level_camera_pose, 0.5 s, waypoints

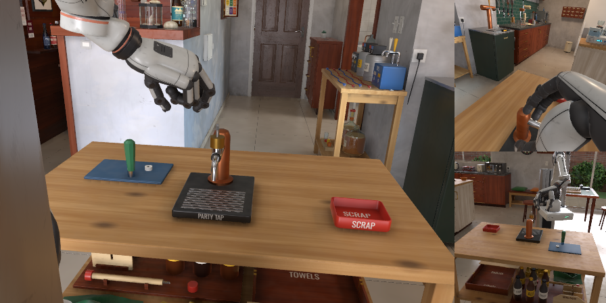R -102 201 878, 7 85 52, 99 -11 6, 50, tips 21 31 176, 34 102 178, 9 102 178, -14 57 94, -30 55 84. Camera 443, 1 34 94, 100 -3 0
R474550470507585552599489506050t500500500i500500500m500500500r500500500l500500500

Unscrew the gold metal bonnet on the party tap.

R490548460502600510595501470050
